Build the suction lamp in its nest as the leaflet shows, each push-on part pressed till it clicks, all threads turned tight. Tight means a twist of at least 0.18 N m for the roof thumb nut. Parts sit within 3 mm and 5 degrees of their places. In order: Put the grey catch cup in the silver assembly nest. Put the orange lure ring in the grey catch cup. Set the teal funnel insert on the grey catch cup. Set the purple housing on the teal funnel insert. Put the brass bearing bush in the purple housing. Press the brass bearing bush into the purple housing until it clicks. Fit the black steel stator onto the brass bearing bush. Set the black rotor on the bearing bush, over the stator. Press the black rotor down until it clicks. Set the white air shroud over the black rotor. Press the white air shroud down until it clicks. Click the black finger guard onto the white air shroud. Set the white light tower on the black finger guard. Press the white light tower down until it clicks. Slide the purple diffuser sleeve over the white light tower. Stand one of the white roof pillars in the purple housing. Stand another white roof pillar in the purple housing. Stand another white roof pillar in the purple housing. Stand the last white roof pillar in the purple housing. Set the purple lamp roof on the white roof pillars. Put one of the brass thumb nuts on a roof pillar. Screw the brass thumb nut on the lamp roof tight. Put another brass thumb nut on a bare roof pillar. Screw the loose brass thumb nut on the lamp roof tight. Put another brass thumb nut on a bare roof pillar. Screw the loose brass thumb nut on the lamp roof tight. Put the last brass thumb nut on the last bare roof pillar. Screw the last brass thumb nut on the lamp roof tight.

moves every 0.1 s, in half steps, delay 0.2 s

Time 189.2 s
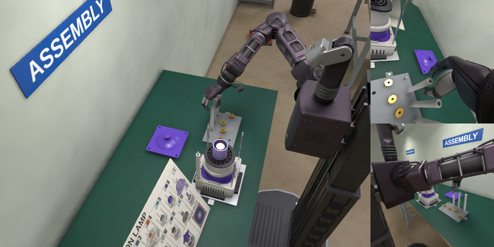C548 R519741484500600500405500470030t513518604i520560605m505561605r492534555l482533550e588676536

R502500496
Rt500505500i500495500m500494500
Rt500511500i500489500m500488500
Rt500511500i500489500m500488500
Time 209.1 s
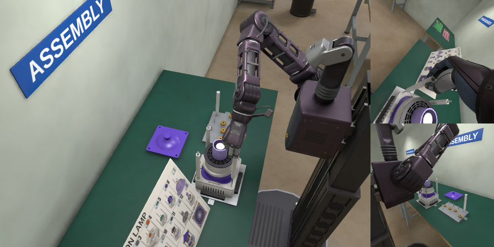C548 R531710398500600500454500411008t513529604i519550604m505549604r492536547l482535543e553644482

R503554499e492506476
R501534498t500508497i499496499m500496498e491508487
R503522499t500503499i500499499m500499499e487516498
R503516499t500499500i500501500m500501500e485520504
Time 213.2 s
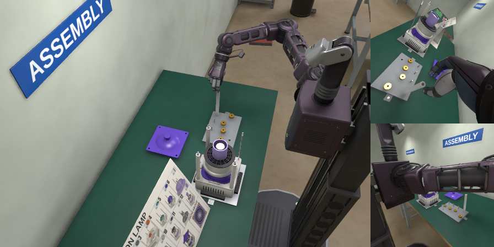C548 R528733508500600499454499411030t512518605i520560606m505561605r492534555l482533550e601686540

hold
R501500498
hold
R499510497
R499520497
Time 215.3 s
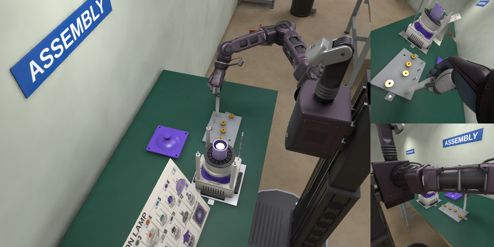C548 R528742508500600500454500411010t512527605i520549606m505551605r492534555l482533550e600688540

Ri499495498m500496498r500500498l500500498
Rr500500498
R501494498r500500498l501501498
R501486498t501508498r500500498
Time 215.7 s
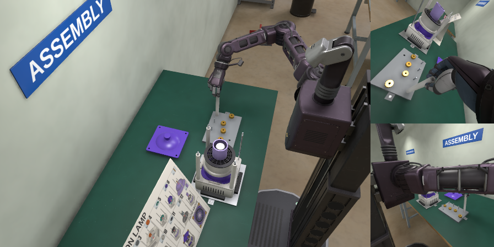C548 R528743508500600500454500411009t512528604i520549605m505550605r492534552l482533547e600688540

R501466498
R501450498m500497499r500500498l500500498
R499452497
R499462497
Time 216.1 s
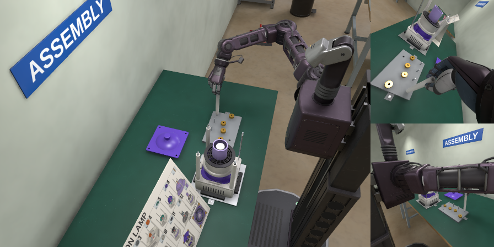C548 R528738508500600500454500411009t512528604i520549605m505550605r492534550l483534545e601687540

R499478497
Rr500501499l500501499
hold
hold
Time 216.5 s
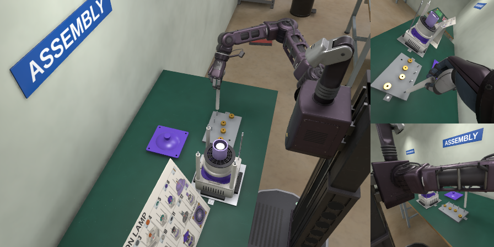C548 R528731508500600500454500411009t512528604i520549605m505550605r492534548l482534544e601685540

R504490484500498500500
R507480468500496500500r499501499
R509464446500490500500
R512452428500486500500
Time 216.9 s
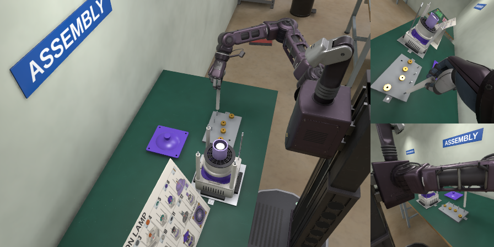C548 R528730506500600500454500411009t512528604i520549605m505550605r492535548l482535543e601685540

R516446416501484498500e479468492
R517442412500484500500e479460489
R517442412500484500500t502509497m500496498r500501500
R518444411500484500500t502510497i499494498m500495498
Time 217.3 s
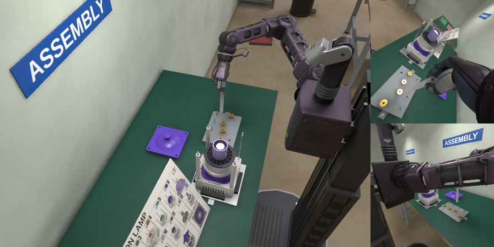C548 R531720491500600500464500407009t512528604i520549605m505550605r491535547l482535543e598680539

R516444412500484500500t502511497
R516442412498484499500t502512496
R516444412498484499500m499495498
R517444414498484499500e459452466
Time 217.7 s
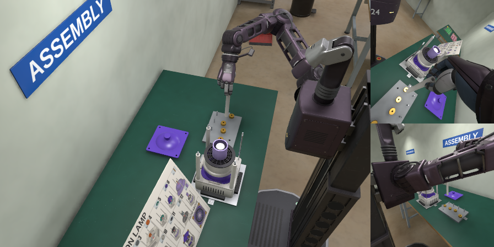C548 R534707472500600501475501403008t513529604i520549605m506550605r491536547l482535543e590672535

R517442412500484500500e460448460
R516444412500484500500e458450454
R516444412498484499500e457454451
R515442413498484499500e459456448
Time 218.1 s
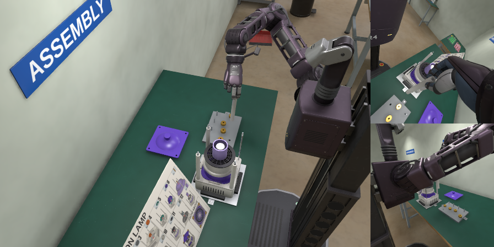C548 R537695453500600501487501401008t513529604i520549605m505550605r491536547l482535543e581661528

R516444416499484502500e464458443
R516450420499484502500e468462443
R514462437498488499500
R506476461498494499500
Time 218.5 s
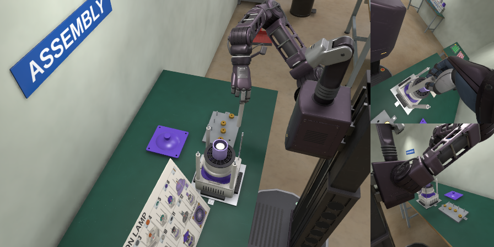C548 R540683435500600501499501400008t513529604i520549605m505550605r491536547l482535543e572651516

R503494481
R501508494t501510497i498493498
R501512498
R501510498
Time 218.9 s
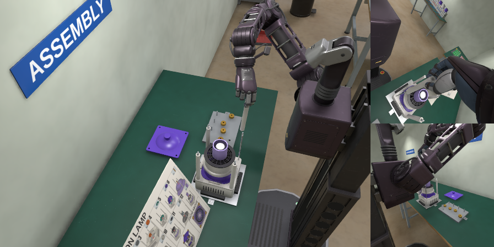C548 R542679428500600500504500400008t513529604i520549605m505550605r491536547l482535543e568647509

R499508497
R499506497
hold
hold
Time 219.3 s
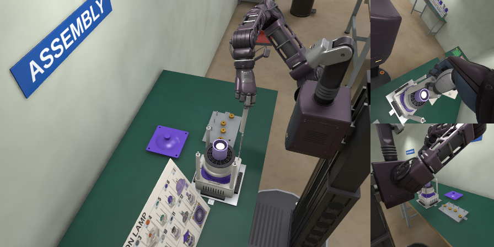C548 R542681428500600500503500400008t512529604i520549606m505549605r491536547l482535543e567648510

hold
R504500497
R506502496
R508502497
R508500497
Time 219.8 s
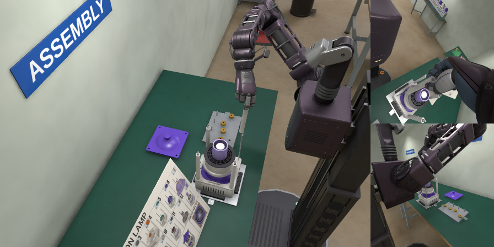C548 R542681428500600500503500400008t512529604i520549606m505549605r491536547l482535543e567648510

hold
R502500496
hold
hold
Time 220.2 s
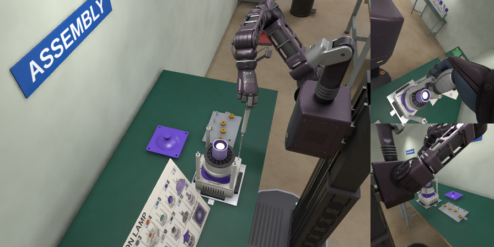C548 R543682428500600500503500400008t512529604i520549606m505549605r491536547l482535543e568648510

hold
R500504496
R498508495
R499510497
R499510497
R499510497
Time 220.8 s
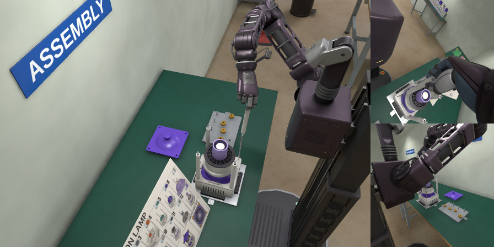C548 R543683428500600500503500400008t512529604i520549606m505549605r491536547l482535543e568648510

R500508496
R502504496
hold
hold
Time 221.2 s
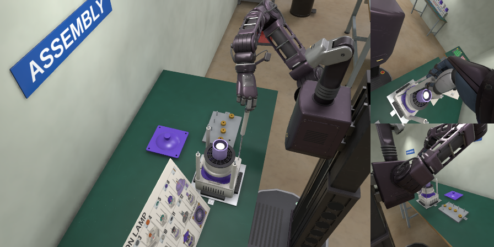C548 R543685428500600500503500400008t512529604i520549606m505549605r491536547l482535543e567649510

R499514497e500500500
R499530497e498504504
R498550499e493514505
R497568501e488524510
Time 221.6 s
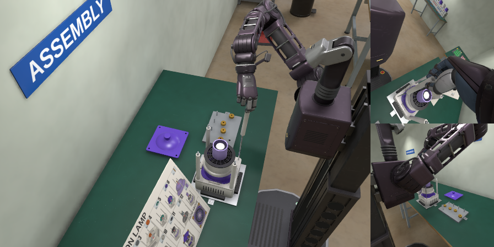C548 R543686428500600500503500400008t512529604i520549606m505549605r491536547l482535543e567649511

R499578502e486526506
R500580500e484526505
R500580500e483526503
R498580499e481526502
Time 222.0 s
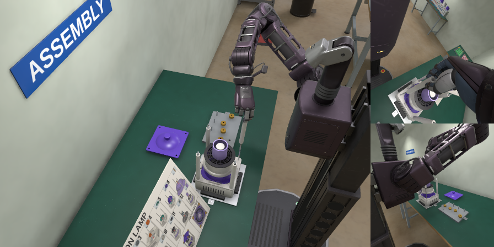C548 R543700428500600500503500400008t512529604i520549606m505549605r491536547l482535543e565653512

R498576499e480526499
R498570499e481524497
R500552500
R501534498t501508498i499494498m500497499
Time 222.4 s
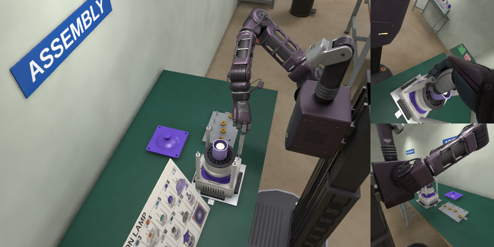C548 R542717429500600500503500400008t512529604i520549605m505549605r491536547l482535543e561659513

R501522498t500503499i500498499m500499499
R501516498t500499500i500501500m500501500
R501508498t500497500i500504500m500503500
Rt500495500i500505500m500505500
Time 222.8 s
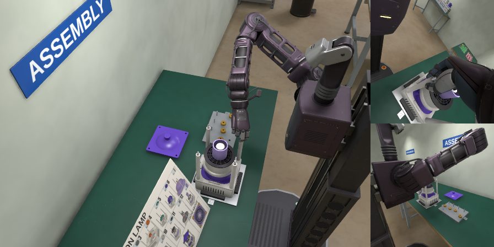C548 R542726429500600500504500400009t512528604i520549605m504550605r491536547l482535543e558663512

Rt501489500i500513500m500512500r500498502l500500502
Rt501492500i500510500m500509500r500497503l500499503
Rr500499505l500498505
Ri500501500m501501501r500500503l500499503
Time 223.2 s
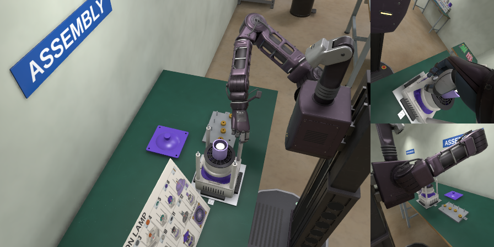C548 R542727429500600500503500400021t512522604i520556605m505556605r491536548l482535543e558663513

R499498497t500499500r500500502l500500503
R499484497r500500502
R502464496t500495500i500504500m500505500
R502436496r500500502l501500501e519476503
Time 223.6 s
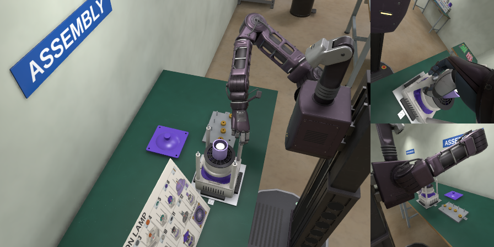C548 R542727429500600500503500400032t513517604i520562605m505561605r492534552l482533548e558663512

R499416497i500504500r500500502e523468503
R489406504500502500500e525470504
R474410512500508500500
R444448526500516500500
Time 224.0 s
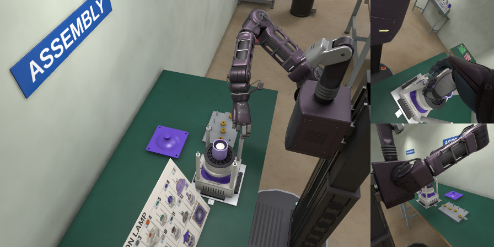C548 R542714429500600500503500400040t512513604i520565606m505566606r492534554l482533549e562658513

R419492540501524498500
R407522547501528498500e494520508
R408536545502528501500e491520504
R411542543501526503500l500499501e488526505
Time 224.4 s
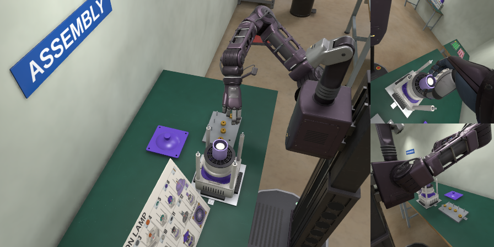C548 R531703435500600500492500400041t512513604i520566606m505566606r492534555l482533550e564658515

R413546543502526501500e482528500
R412546545502526501500e479528496
R410546544501526503500e477528493
R410546544501528503500
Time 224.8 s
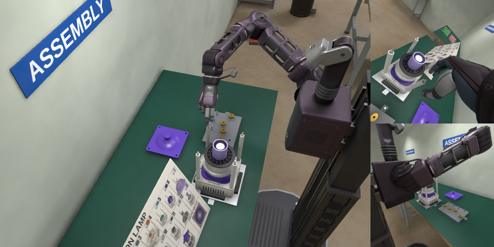C548 R512711446501600500472500404041t512513604i520566606m505566606r492534555l482533550e562663516

R413544543502528501500
R413546543502526501500
R414550542501526503500e467536477
R419558540501524503500e466540474
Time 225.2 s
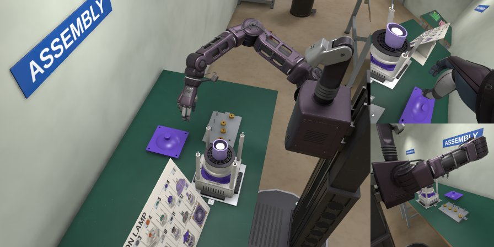C548 R493720456501600500454500411041t512513604i520566606m505566606r492534555l482532550e556670514

R426568535501522503500e465548471
R439582527501518503500
R453594521502514501500
R471600512502510501500
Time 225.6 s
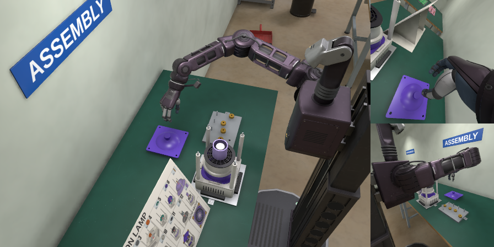C548 R475733466501600499439500421041t512513604i520566606m505566606r492534555l482532550e548680508

R484598505501506503500
R496578500
R499550497e496524489
R502524496502500501500e495510493
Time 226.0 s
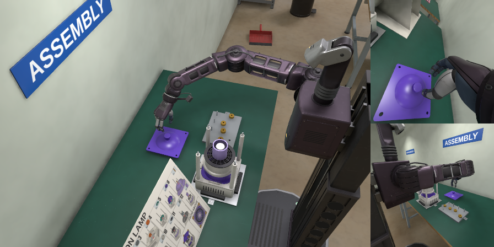C548 R468754470501600499433500426041t512513604i520566606m505566606r492534555l482532550e544694504

Re499502497
hold
hold
R501510498
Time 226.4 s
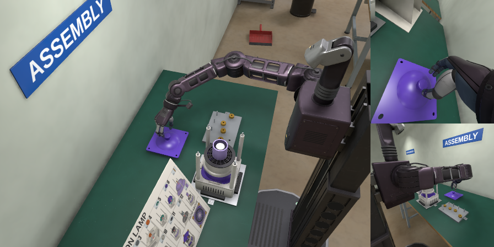C548 R468761469500600500433500426041t512513604i520566606m505566606r492534555l482532550e543698502

R501520498
R501528498
R501532498
R501528498
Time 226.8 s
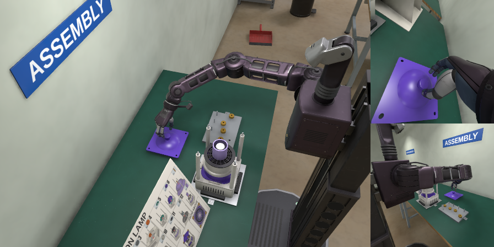C548 R468763470500600500433500426041t512513604i520566606m505566606r492534555l482532550e543699502

R502522496
R501510498
hold
R502500496
